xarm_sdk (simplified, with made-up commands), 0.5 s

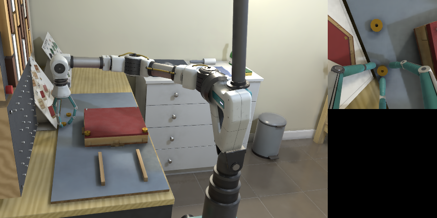R 717 -383 27, 0 0 -100, -66 75 0, 37, tips 0 -25 200, 22 12 199, -22 13 199. Base. Camera 617 1049 784, -24 -87 -43, -97 24 7
arm.set_servo_cartesian([717.0, -382.5, 27.4, -179.9, -0.2, -139.0])
arm.set_gripper_position(182)
arm.move_thumb(0.0, -24.9, 199.8)
arm.move_index(21.8, 12.3, 199.2)
arm.move_middle(-21.8, 13.1, 199.1)
base.move(0.0, 0.0, 0.0)

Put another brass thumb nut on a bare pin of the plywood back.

arm.set_servo_cartesian([717.0, -382.4, 25.7, -179.7, -0.1, -139.0])
arm.set_gripper_position(132)
arm.move_thumb(0.0, -18.8, 199.2)
arm.move_index(16.9, 9.8, 199.2)
arm.move_middle(-18.8, 11.1, 199.1)
